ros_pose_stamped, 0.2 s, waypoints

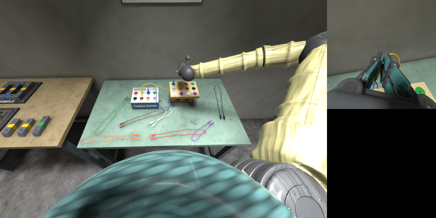R 837 -362 298, 90 -21 -38, -38 -80 -46, 6. Base. Head -16 53. Camera 121 -22 809, 58 -17 -80, -28 -96 0
pose: {position: {x: 0.8371, y: -0.3620, z: 0.2982}, orientation: {x: -0.774, y: 0.305, z: -0.549, w: 0.080}}
gripper: {position: 0.0062}
base: {forward: 0.0000, left: 0.0000, turn_left: 0.000}
head: {pan: -0.279, tilt: 0.924}

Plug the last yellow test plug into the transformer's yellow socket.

pose: {position: {x: 0.8130, y: -0.3599, z: 0.2956}, orientation: {x: -0.740, y: 0.186, z: -0.647, w: -0.004}}
gripper: {position: 0.0009}
base: {forward: 0.0000, left: 0.0000, turn_left: 0.001}
head: {pan: -0.264, tilt: 0.921}
